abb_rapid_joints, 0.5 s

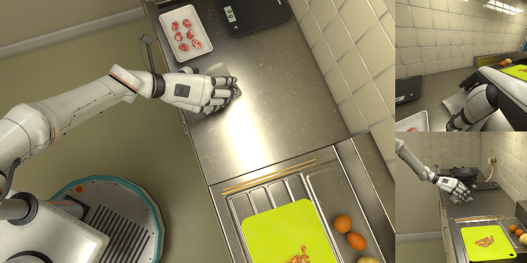R joints -89 40 98 98 -52 8, 234 744 51, 15 62 -77, 98 3 21, 106, tips 21 5 180, 31 131 182, 5 134 182, -18 129 177, -44 128 155. Torso joints 503. Camera 367 397 873, -11 21 -97, 89 45 -1
MoveAbsJ [-89.0,39.8,98.0,98.3,-51.8,7.8], vmax, fine, tool0;
g_MoveTo 106.3;
Set_thumb [21.2,5.0,180.1];
Set_index [31.1,131.0,181.7];
Set_middle [5.0,134.4,181.7];
Set_ring [-18.3,129.3,177.3];
Set_little [-44.1,128.3,154.6];
Set_torso [502.9];

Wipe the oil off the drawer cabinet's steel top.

MoveAbsJ [-89.0,37.5,98.3,100.0,-51.5,5.1], vmax, fine, tool0;
g_MoveTo 136.3;
Set_thumb [21.3,-16.0,175.1];
Set_index [30.1,149.0,176.7];
Set_middle [6.0,149.4,177.7];
Set_ring [-18.0,149.6,173.1];
Set_little [-40.1,148.3,145.6];
